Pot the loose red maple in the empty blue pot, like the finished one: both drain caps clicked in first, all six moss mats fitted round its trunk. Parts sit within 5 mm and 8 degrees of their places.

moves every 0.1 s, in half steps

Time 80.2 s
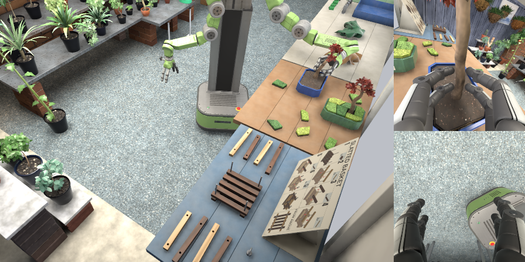C547 R456830697500600500555500584126t518426647i518574647m482574647r482426647e529743705 L681734584420527446440476576025t518521646i518480646m482480646r482521646e668713662

Lr500508500
hold
hold
Li500499500
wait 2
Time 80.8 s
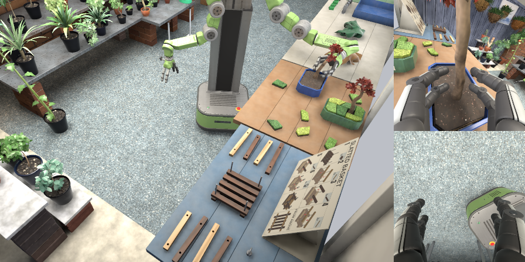C547 R456830697500600500555500584126t518426647i518574647m482574647r482426647e529743705 L681734584420527446440476576039t518528646i518473646m482472646r482527646e668713662

L516494514
L533486528501500498500t500503500i500496500m500497500r500504500
L535472546501494496500t500504500
L521462558500486494500
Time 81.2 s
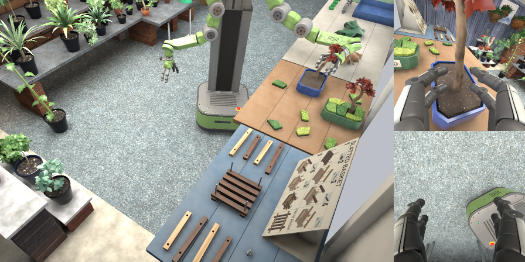C547 R456830697500600500555500584126t518426647i518574647m482574647r482426647e529743705 L687731589421528445439476575044t518530646i518470647m482470646r482530646e670711665

L483456557501478492500
L445450549504472489500
L420452530504472487500
L401458494507478485500
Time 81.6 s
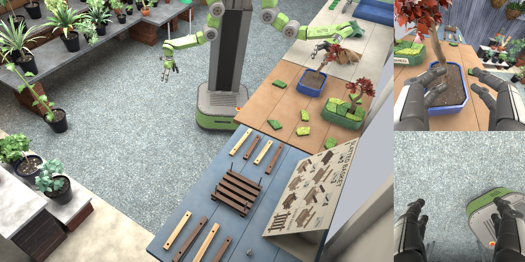C547 R456830697500600500555500584126t518426647i518574647m482574647r482426647e529743705 L681723598434535434426480564047t518532646i518469647m482469646r482531646e654722677

L389472454510484484500
L390484427511484485500
L403498412511480485500
Re500498500 L429514398511474485500e460520469
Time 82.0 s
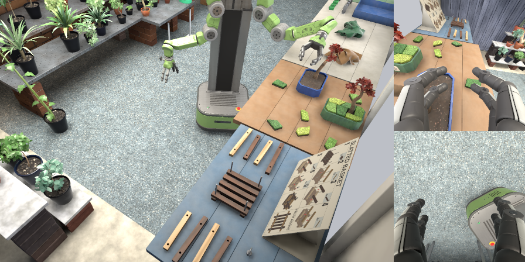C547 R456830697500600500555500584126t518426647i518574647m482574647r482426647e529743705 L660719588448547428416485551047t518532646i518469647m482469646r482531646e640726676

L454532387509468486500
L477542380508462488500
L490550379508460488500
L495550378508462488500
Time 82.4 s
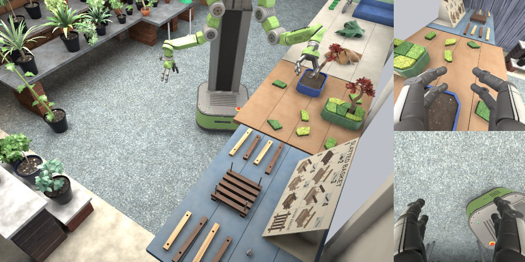C547 R456830697500600500555500584126t518426647i518574647m482574647r482426647e529742705 L652727561473558423404490526047t518532646i518469647m482469646r482531646e634728667

L493548377508466490500
L489544376506474489500
L487542375504484489500
L487536382503492491500
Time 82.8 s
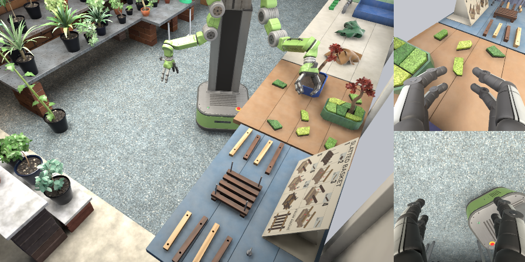C547 R456830697500600500555500584126t518426647i518574647m482574647r482426647e529742705 L651737535491563423400496508047t518532646i518469647m482469646r482531646e632723652

L487530394503496492500
L490520423
L494512454499498496500
L498504480
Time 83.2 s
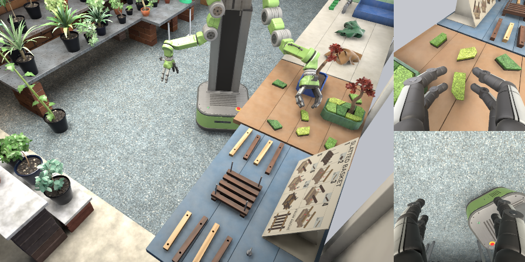C547 R456830697500600500555500584126t518426647i518574647m482574647r482426647e529742705 L649742517495564424400500506047t518532646i518469647m482469646r482531646e632715639

hold
L499500502500500500500
hold
hold
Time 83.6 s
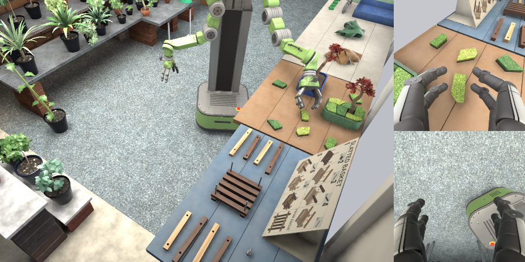C547 R456830697500600500555500584126t518426647i518574647m482574647r482426647e529742705 L649742517496564424400500506047t518532646i518469647m482469646r482531646e632714638

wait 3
L501498503
hold
hold
L501512496
L503526492
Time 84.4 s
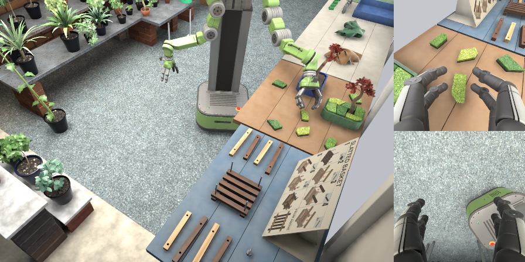C547 R456830697500600500555500584126t518426647i518574647m482574647r482426647e529742705 L649743516496564424400500506047t518532646i518469647m482469646r482531646e632714638

L501536492
L499536491
L498532493
L499524496
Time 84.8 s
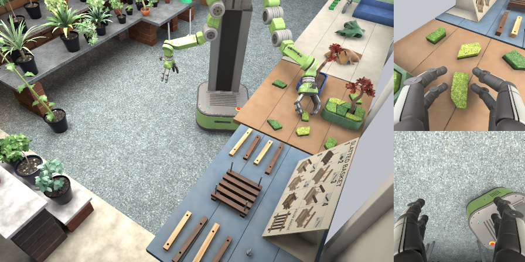C547 R456830697500600500555500584126t518426647i518574647m482574647r482426647e529742705 L649750514495565424400500506047t518532646i518469647m482469646r482531646e632714637

L500514500
hold
L499498502
Lt500498500i500503500m500502500r500497500
Lt500492500i500505500m500507500r500495500
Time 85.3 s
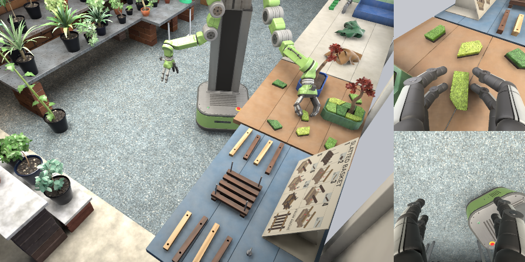C547 R456830697500600500555500584126t518426647i518574647m482574647r482426647e529742705 L649753514496564424400500506046t518532646i518469647m482469646r482531646e632714636

Lt500490500m500504500
Lt500496500i500505500m500504500r500495500
Lt500497500i500505500m500504500r500495500
Li500505500r500495500
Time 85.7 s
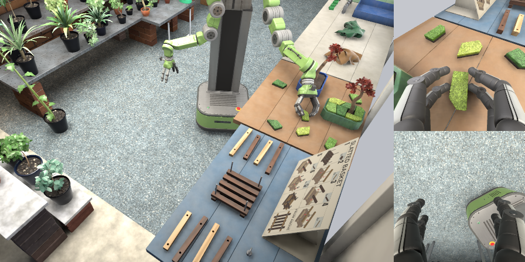C547 R456830697500600500555500584126t518426647i518574647m482574647r482426647e529742705 L649753514496564424400500506033t518524646i518474646m482474646r482526646e632714636

Lt500499500i500502500m500501500r500498500
Lt500496499i500505498m500506498r500493498
L499496502t500493498i500510497m500511497r500488496
L499482502t500493498i500510497m500512497r500487496
